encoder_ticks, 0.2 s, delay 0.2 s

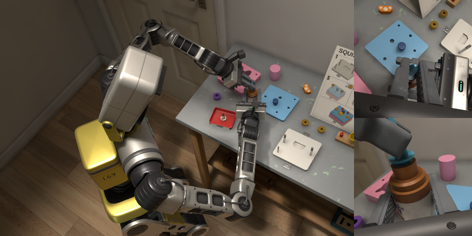R joints 49 19 -71 83 -108 5 -21, 541 116 106, 50 86 -10, 87 -50 0, 43. L joints 83 47 -83 113 -124 60 46, 532 103 175, 63 -33 -71, -46 -89 0, 12. Torso joints 375. Base. Camera 100 -748 1409, 8 56 -82, 92 -35 -15
2609,2260,1244,2995,818,2104,1815,43,2991,2581,1108,3339,632,2729,2576,12,375,0,0,2048

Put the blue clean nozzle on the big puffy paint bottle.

2609,2260,1244,2995,817,2104,1815,32,2985,2581,1106,3339,624,2725,2579,30,375,0,0,2048
